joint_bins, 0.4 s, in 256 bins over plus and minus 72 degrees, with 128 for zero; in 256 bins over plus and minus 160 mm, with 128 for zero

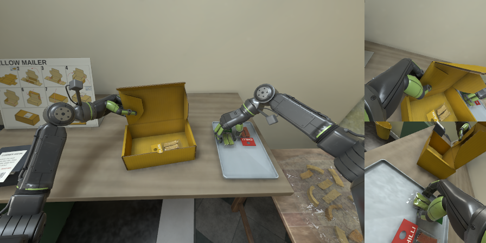R joints 71 43 -68 71 107 -79 -66, 532 -214 878, -2 -1 -100, 3 100 -1, 43, tips 15 17 125, 24 76 125, 6 73 125, -10 40 65, -21 39 59. L joints 37 29 -10 95 69 -65 45, 584 151 1005, 7 -89 -46, -100 -7 0, 2, tips 15 -28 123, 21 -45 124, 4 -44 124, -12 -44 120, -28 -49 110. Torso joints 376. Base. Head -3 41. Camera 106 -4 1353, 75 -4 -66, -5 -100 0

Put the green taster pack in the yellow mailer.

128 128 128 129 128 128 129 61 128 133 127 127 122 127 128 122 127 128 128 126 129 128 126 128 128 128 128 128 128 128 0 127 136 134 129 124 131 128 126 129 128 128 128 128 128 128 128 128 128 128 128 128
